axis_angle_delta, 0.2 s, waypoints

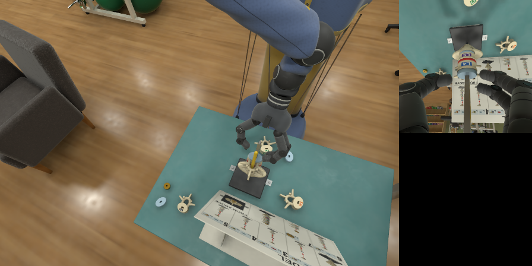R 631 140 212, 50 2 -87, -2 100 2, 52, tips 0 -38 162, 15 37 164, -15 35 163. Base. Camera 927 216 871, -34 -36 -87, -57 81 -11

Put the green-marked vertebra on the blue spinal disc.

position: -3.5 -0.5 1.3; rotation: -0.04 0.50 0.87 1.2; gripper: 5.2; thumb: 0.0 0.0 0.0; index: 0.0 0.0 -0.1; middle: 0.0 0.1 0.0
base: 0.0 0.0 0.0
